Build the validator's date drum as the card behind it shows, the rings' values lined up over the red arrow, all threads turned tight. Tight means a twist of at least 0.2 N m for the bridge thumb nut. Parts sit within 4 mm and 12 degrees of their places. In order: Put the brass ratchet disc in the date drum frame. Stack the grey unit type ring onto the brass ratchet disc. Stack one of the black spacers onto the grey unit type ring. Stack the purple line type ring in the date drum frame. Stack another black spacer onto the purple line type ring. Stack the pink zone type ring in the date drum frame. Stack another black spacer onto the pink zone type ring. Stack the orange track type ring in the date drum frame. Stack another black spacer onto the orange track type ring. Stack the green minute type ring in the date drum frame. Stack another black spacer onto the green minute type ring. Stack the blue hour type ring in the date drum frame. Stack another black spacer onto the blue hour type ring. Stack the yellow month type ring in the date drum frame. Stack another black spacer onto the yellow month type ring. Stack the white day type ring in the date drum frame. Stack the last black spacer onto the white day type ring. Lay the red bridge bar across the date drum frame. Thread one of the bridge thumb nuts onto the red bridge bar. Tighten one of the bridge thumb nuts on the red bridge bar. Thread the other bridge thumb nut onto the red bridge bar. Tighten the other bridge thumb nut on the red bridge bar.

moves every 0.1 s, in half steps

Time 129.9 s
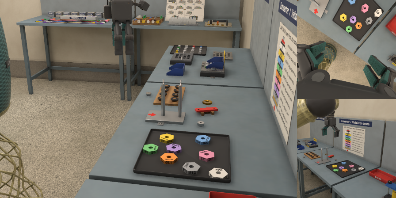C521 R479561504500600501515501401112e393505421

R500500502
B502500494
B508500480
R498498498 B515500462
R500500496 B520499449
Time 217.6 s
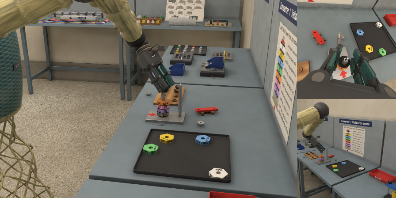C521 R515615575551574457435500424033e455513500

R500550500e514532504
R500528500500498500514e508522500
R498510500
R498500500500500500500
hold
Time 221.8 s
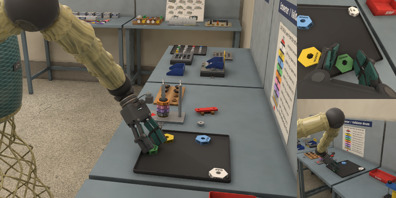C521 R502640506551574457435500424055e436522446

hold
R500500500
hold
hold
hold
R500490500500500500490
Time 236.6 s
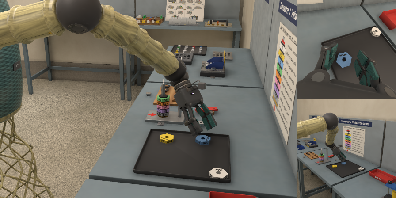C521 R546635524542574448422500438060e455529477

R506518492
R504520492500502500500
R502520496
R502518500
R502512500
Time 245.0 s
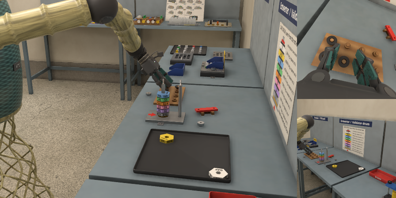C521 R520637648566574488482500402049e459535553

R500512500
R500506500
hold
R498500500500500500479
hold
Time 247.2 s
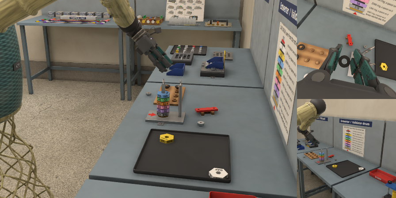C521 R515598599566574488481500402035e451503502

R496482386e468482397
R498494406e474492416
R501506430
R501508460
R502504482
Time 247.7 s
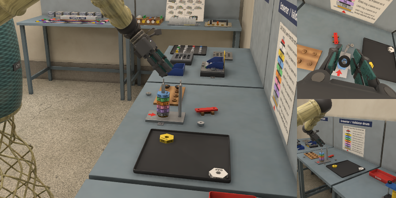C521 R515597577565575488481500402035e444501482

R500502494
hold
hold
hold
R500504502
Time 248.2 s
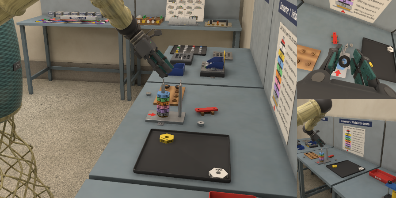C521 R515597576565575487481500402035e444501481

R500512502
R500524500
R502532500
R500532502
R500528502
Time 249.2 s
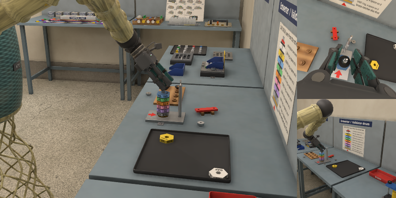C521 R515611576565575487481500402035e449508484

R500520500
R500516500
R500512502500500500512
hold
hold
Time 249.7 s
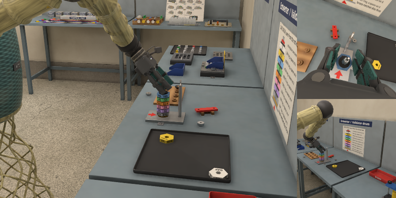C521 R515614576565575487481500402047e450510485

hold
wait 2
R492496500
R480490502
R454478509
R434472509500502500504e486474496
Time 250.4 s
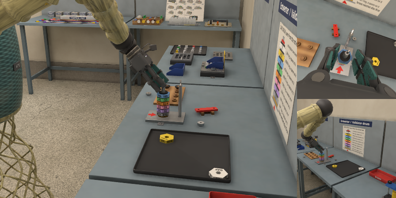C521 R508611577565575487481500402047e449507484

R432480487500506500500e486480484
R443498457500512500511e485488472
R460518425500518500500e485500458
R478534402500522500500e485514446
R496544396500522500500e489526442
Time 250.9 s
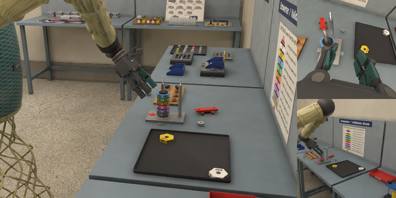C521 R497614560563574478467501406058e445506475

R514548398498522500500e493530446
R534554403498522500500e497536454
R548556409500520502503e497538460
R554554417500518500500e501542468
R553550425500516500500e503538474
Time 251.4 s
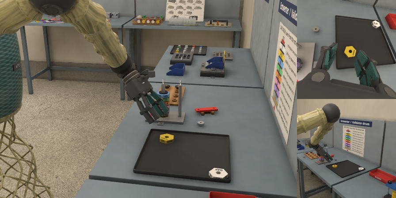C521 R508629535558574467450500413061e444516462

R543540443500514500500e504530484
R533528459498510500500e504524490
R520514478
R508504490500502500500
hold
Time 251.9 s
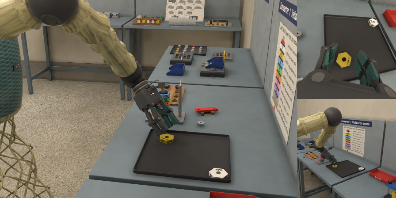C521 R514634527555575463444500417061e444521459

hold
R500500502
hold
R500502500
R504506498500502500500
R506512496500504500500
R506518494500504500500
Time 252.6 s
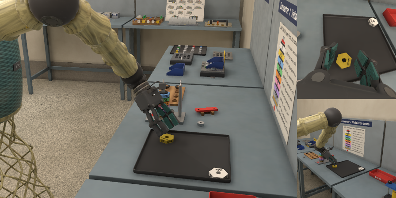C521 R515636526555575462443500418061e445522460

R506520496
R504520498500502498500
R502518500
R500512500
R498506500
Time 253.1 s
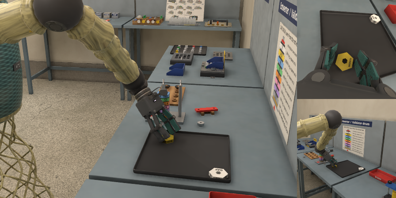C521 R516641526555574461442500419061e446525461

R498502500
hold
R500500500500500500479
hold
hold
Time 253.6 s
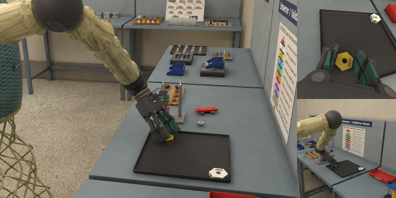C521 R516641525555574461442500419047e446525461

hold
hold
hold
R500490506500496500490
R500476516500492500500
R499448532500482500500
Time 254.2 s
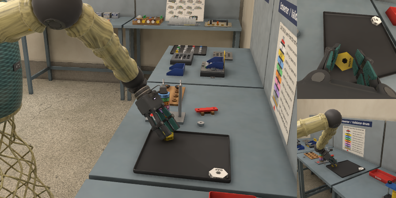C521 R516638528556574464446500416047e446524461

R497422548500470500500e476452492
R495402560500464500500e470442489
R495396564500460500500e466438491
R497398572500456502500e464436493
R498404576500456500500e468446495
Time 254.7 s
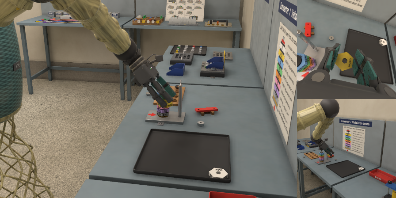C521 R515611545565574486480500402047e438508459

R496412582500454500500e474456499
R496424588500452500500e480464504
R498446594500452500500e492476512
R500464596500454500500e504488520
R502486584502462500500
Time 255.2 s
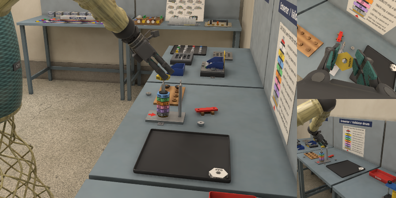C521 R514596569565574514522499402047e434499462

R503498564502472500500
R503504538502484500500
R500504518500492500500
hold
hold
R500500500
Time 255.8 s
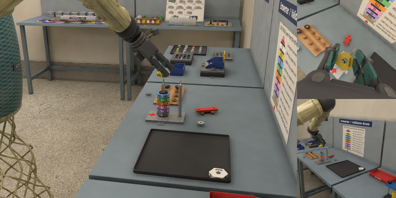C521 R514596576564574522532500405047e437499466

hold
hold
R500506502
R500514502
R500524502
R500530502
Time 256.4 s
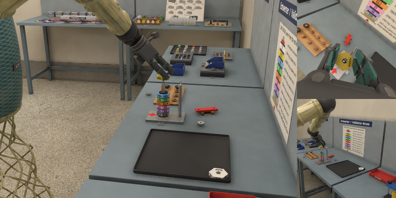C521 R515600577564574521532500405047e438501466

R500530502e514524498
R498528502500498502500
R500526502
R500524502
R498522502
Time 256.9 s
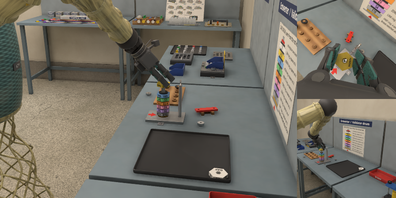C521 R515607577563575522533500406047e441506467

R498522502
R500524502
R500522502
R500516502
R500512500502502500512
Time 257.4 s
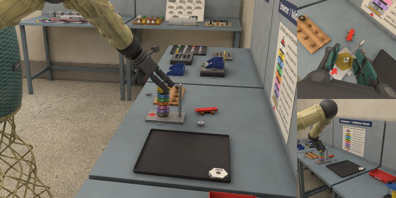C521 R515613577563575522533500406047e443509467

hold
R500502500500500500500
hold
hold
hold
R500488500
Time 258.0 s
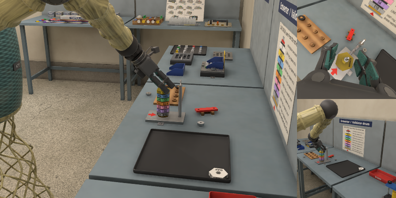C521 R515613577563575522533500405059e443510467

R500474502e492488496
R498448502e482472494
R500430508500500500497e476456502
R509432532e489456526
R515454562500500500493e509472554
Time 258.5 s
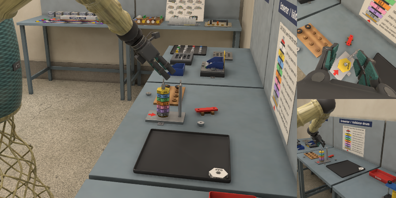C521 R516598581563574522533501406053e440502469

R526482592e530492581
R530504609e542508599
R530520615e546522607
R528532613500500498496e546532607
R526544613e544542607
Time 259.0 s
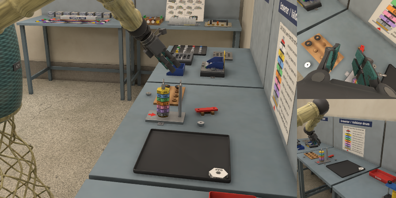C521 R524602610563575522533500405048e450505495

R526550611e538544605
R524558608500498500500e534554603
R524560606e530560601
R522562604e526564601
R522562604
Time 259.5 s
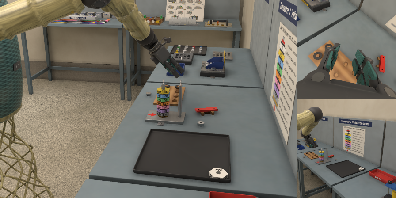C521 R530618640562575522533500406048e459519524

R520562600502498498500
R516558592
R511548572
R507536552
R505520528
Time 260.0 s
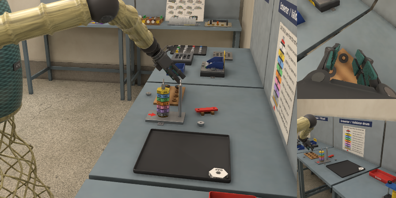C521 R534631660562575522534500406048e460533546

R502510512
hold
hold
R498500500
hold
R502500500
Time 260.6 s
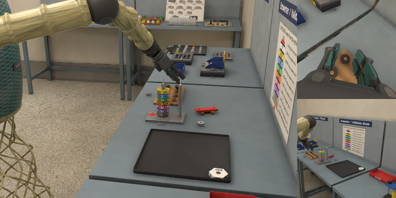C521 R534631661563574523534500406048e460535547

R508506500
R514512500
R514518500e504522502
R512520500e504524500
R506520500
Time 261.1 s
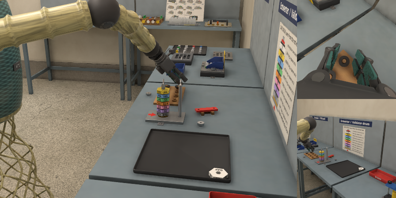C521 R537635661563575523534500406048e461539548

R502516500
R500512500
R500506498
R500502498
hold
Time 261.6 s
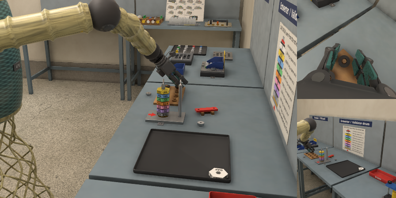C521 R537638660563574523534500406048e461541548

R500500500500500500480
hold
hold
hold
hold
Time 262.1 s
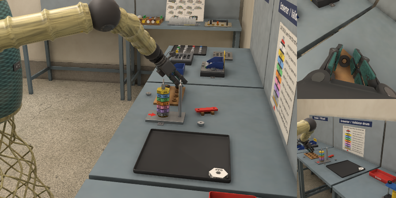C521 R537638660563574523534500406033e461541548

R500500500500500500492
hold
hold
R500488500
R498474498
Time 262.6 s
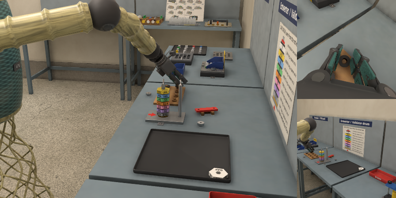C521 R537636660563574523534500406033e461540548

R494452486500502500500
R489432468500506500500
R481416442500510500500
R472414421500514500500
R470418405500518500500e486422420
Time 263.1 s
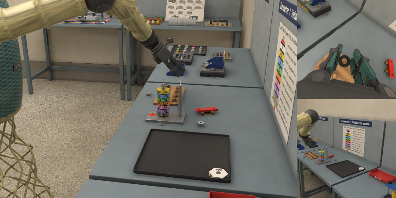C521 R532617646565574518526500403033e459524537

R470426395498522502500e482428420
R470438389498526502500e478432422
R470444387498528502500e474436424
R470450383498530500500e473440427
R470456379498530500500e471446427
